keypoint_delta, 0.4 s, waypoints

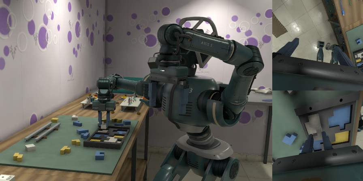R -150 432 1497, 1 100 1, 99 -1 -14, 27. L 97 193 878, 0 100 0, -66 0 75, 110. Base. Camera 499, 1 17 99, 100 -3 0

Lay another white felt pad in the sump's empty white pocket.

R500503501504500498495500499 B500500500
